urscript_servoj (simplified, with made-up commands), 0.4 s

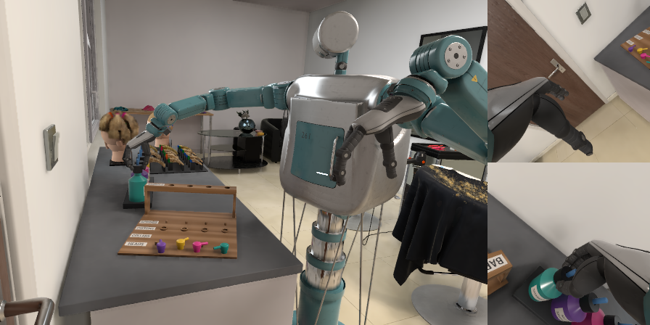R joints 80 70 -88 85 59 -49 47, 549 -488 153, 0 0 -100, 95 -33 -1, 26, tips 16 27 124, 24 68 125, 6 69 125. L joints 40 69 -4 117 77 -91 15, 438 381 338, 0 0 -100, -97 26 0, 96, tips 15 12 123, 21 -106 124, 4 -106 125. Torso joints 364. Base. Camera 928 679 476, -58 -78 -24, -81 59 6
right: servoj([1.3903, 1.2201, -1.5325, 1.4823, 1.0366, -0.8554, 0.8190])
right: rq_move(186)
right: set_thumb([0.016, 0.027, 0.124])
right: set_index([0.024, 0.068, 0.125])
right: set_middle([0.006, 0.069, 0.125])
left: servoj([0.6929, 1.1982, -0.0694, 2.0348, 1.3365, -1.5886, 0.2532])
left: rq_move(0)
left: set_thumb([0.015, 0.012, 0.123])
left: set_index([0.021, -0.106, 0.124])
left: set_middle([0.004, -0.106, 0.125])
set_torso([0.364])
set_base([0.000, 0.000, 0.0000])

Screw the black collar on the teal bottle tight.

right: servoj([1.3750, 1.0061, -1.4696, 1.4008, 0.7929, -1.4344, 1.6537])
right: rq_move(224)
right: set_thumb([0.018, 0.051, 0.116])
right: set_index([0.022, 0.055, 0.121])
right: set_middle([0.006, 0.055, 0.121])
left: servoj([0.6940, 1.1981, -0.0700, 2.0358, 1.3365, -1.5894, 0.2542])
set_base([0.000, 0.000, -0.0001])
